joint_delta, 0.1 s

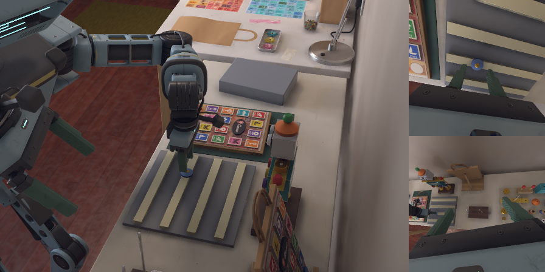R joints -15 141 75 76 118 -72 10, 610 -209 452, 54 36 -76, 50 -87 -5, 110. L joints 103 53 -72 112 84 -99 74, 472 265 65, -1 1 -100, 29 -96 -1, 46. Torso joints 388. Base. Camera 1055 -569 951, -42 66 -62, 85 53 -1

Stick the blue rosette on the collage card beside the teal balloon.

L496500499500496503499500
